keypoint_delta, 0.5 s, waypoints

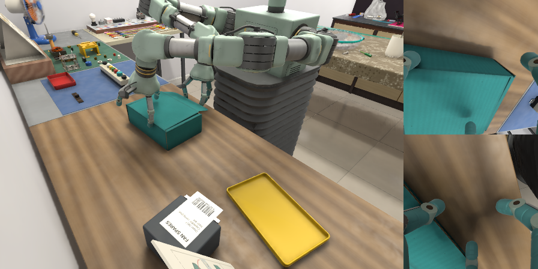R -12 466 852, -18 97 -18, 96 12 -27, 73, tips 0 -45 147, 39 22 147, -37 23 146. L -198 413 708, -24 94 24, -97 -24 -4, 137, tips 0 76 147, 68 -37 146, -66 -38 146. Base. Camera 512, 1 60 80, 100 -1 0

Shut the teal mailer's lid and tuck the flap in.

R472469471489495496496500492t500500500i500500500m494498501 L517497466474458511448484573t500499500i497498501m500500500 B500500500
